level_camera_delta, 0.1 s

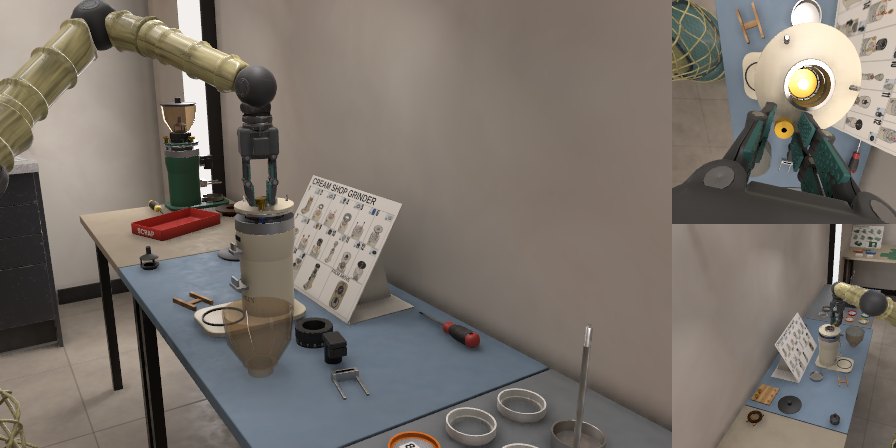R -167 292 1289, 0 100 0, 96 0 27, 31. Base. Camera 594, 0 27 96, 100 1 0

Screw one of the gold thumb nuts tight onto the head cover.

R500499500500446500500 B500500500
